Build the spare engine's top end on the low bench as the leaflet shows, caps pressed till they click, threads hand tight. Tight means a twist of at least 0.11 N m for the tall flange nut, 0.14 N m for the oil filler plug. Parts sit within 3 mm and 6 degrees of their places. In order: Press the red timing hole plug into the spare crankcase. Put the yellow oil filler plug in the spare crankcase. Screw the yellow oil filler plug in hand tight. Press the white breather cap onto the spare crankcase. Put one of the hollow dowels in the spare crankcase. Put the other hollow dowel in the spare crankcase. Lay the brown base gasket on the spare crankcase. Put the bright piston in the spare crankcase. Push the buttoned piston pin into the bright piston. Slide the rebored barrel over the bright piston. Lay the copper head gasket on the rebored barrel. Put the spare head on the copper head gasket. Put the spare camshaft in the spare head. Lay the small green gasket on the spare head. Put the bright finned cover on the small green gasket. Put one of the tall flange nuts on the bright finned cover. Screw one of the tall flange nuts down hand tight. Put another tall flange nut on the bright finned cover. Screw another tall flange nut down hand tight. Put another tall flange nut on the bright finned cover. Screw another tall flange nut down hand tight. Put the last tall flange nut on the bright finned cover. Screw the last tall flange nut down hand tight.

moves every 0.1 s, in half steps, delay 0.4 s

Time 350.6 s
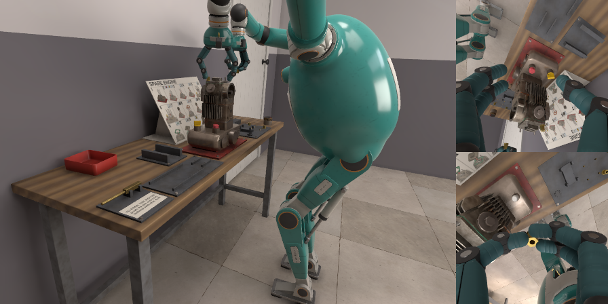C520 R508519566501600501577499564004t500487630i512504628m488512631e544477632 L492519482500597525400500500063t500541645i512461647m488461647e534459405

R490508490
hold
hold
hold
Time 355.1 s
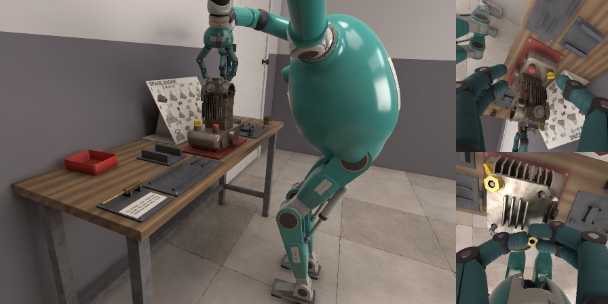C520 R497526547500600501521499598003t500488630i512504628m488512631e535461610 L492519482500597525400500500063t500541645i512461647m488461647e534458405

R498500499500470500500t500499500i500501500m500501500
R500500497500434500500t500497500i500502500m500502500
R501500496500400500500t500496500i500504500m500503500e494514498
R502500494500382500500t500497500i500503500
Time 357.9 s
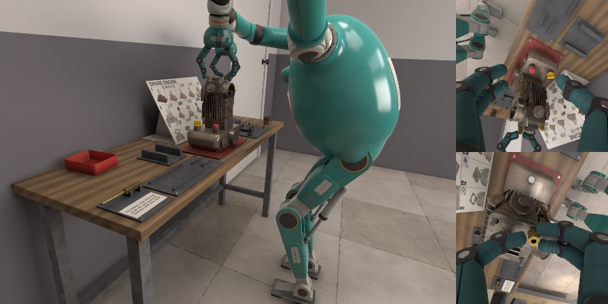C520 R497525548500600501599500511012t500485630i512513631m488514630e533478613 L492519482500597525400500500063t500541645i512461647m488461647e534458405

hold
Rt500505500i500496500
R500500500500504500500i500495500
R500500500500508500500t500505499i500495500
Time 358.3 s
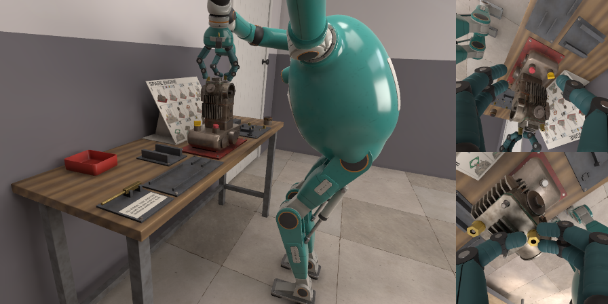C520 R497525548500600501586500551011t500485630i512513631m488514631e532479612 L492519482500597525400500500063t500541645i512461647m488461647e534459405

R500500500500512500500t500500499i500495500
R502500501500524500500t500499499i500495500
R504500501500562500500t500501499i500500499
R504502501500598500500t500504498i500499499m500497499
R504502501500616500500t500506497i500498498m500495498e503490503
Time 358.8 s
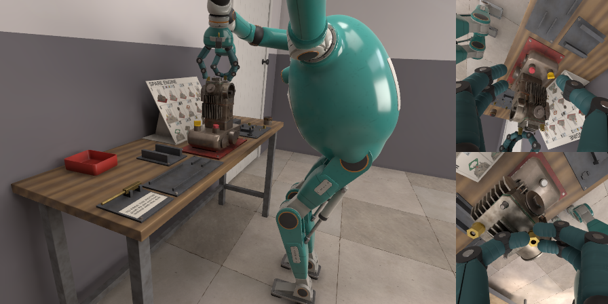C520 R497525548500600501588500548005t500489630i512509631m488514631e532479612 L492519482500597525400500500063t500541645i512461647m488461647e534459405

R507500501500620500500i500497498m500494497
R507500498500622500500t500506497
R505502497500622500500i500498499m500493497e502490501
R504502495500622500500
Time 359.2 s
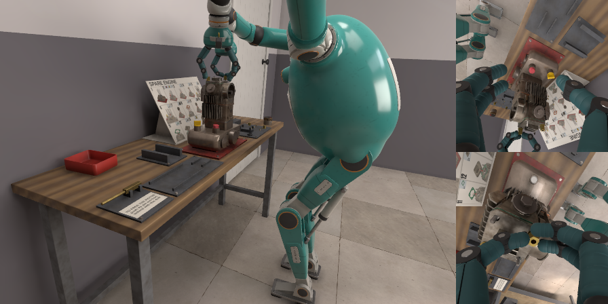C520 R498526548500600501599500486004t500489629i512506630m488514631e533478613 L492519482500597525400500500063t500541645i512461647m488461647e534458405

R504500495498620499500
R502500494498620499500e501486498
R501502493500622500500
R499502492500622500500
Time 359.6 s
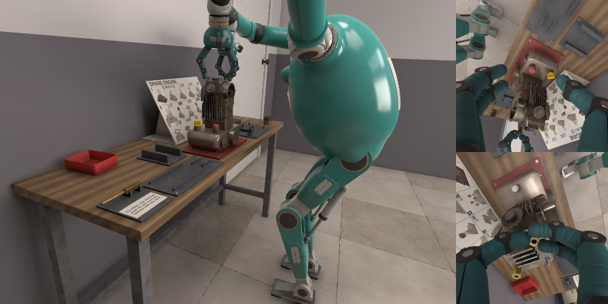C520 R499526548500600501551501414002t500490629i512503628m488514631e533476613 L492519482500597525400500500063t500541645i512461647m488461647e534458405

R498500493500620500500
R495500493500620500500e499486492
R494502495500622500500e501482493
R493502497500622500500e501484493
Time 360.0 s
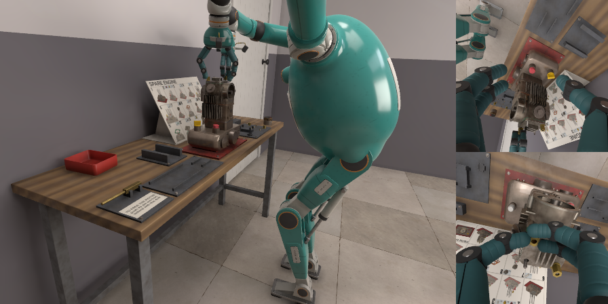C520 R499526547500600501475501403002t500490629i512503628m488514631e533474613 L492519482500597525400500500063t500541645i512461647m488461647e534459405

R491502498500622500500e503486497
R490500500500622500500e503486497
R492500501500622500500e503486497
R492502504500622500500
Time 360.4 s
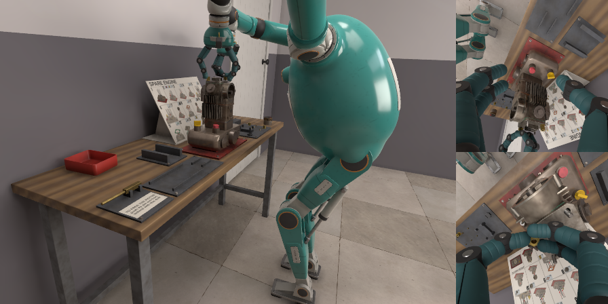C520 R499526546500600501405501468002t500490629i512503628m488514631e533470611 L492519482500597525400500500063t500541645i512461647m488461647e534458405

R492502504500620500500
R492500507500622500500e506478499
R494500508500622500500
R497500507502620501500
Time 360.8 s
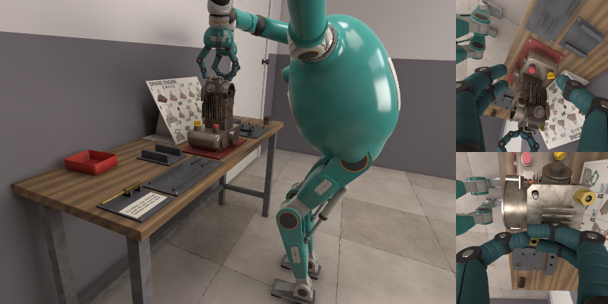C520 R498526546501600501411500545002t500490629i512503628m488514631e534468610 L492519481500597525400500500063t500541645i512461647m488461647e534458405

R498502509500614500500
R499502507500572500500
R499502504500526500500
hold
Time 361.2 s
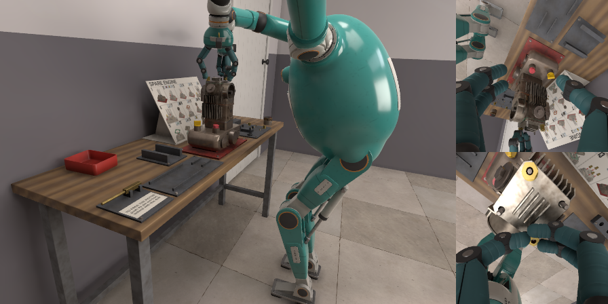C520 R497526547500600501489499599002t500489630i512503628m488513631e535463610 L492519481500597525400500500063t500541645i512461647m488461647e534458405

R500502503500500500500
hold
hold
R500500503501488498500t500504498m500495497
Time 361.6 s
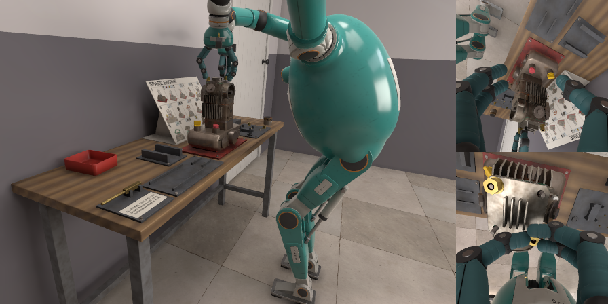C520 R496526547500600501522499598002t500489630i512503628m488513631e535462610 L492519481500597525400500500063t500541645i512461647m488461647e534458405

R500500500500470500500t500501499m500498499
R501500498500432500500t500499500i500501500m500501500e499506502
R503500497500398500500t500498500i500502500m500502500
R504500495500382500500t500497500i500504500m500504500
R504500495500378500500
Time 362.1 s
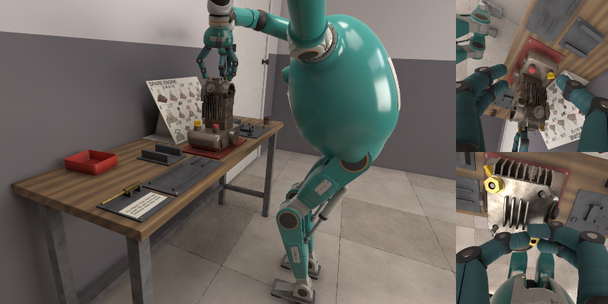C520 R496526547500600501516499599002t500489630i512503628m488513631e535462610 L492519481500597525400500500063t500541645i512461647m488461647e534458405

R505502497500378500500m500500501e496514499
R505502497500380500500t500499499m500498500
R506500499500378500500t500499500
R506500499500378500500i500505502
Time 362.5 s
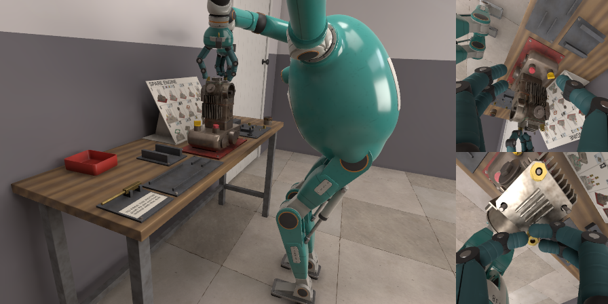C520 R497525546500600501437499577008t500486630i512506628m488516630e534467611 L492519482500597525400500500063t500541645i512461647m488461647e534459405

R504500501500380500500i500506502m500499500e499512504
R506500502500380500500
R505498504500380500500i500503501
R503500505500380500500i500502501e499512504
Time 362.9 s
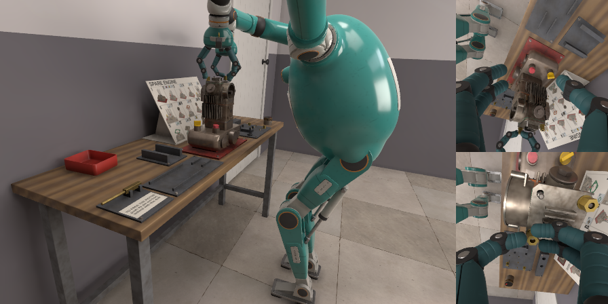C520 R498525546500600501400500499009t500485630i512508628m488515631e533470611 L492519482500597525400500500063t500541645i512461647m488461647e534458405

R503502505500378500500
R501500506500378500500
R501500506500380500500e499510502
R499500504500378500500
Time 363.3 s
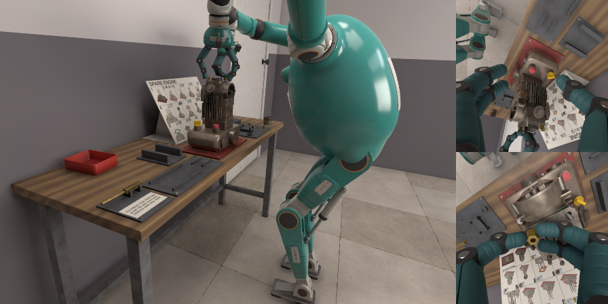C520 R499525546500600501429501429011t500485630i512513630m488514631e533472612 L492519482500597525400500500063t500541645i512461647m488461647e534459405

R498500506500380500500
R496502505500380500500e499508502
R495500503500378500500
R495500503500378500500
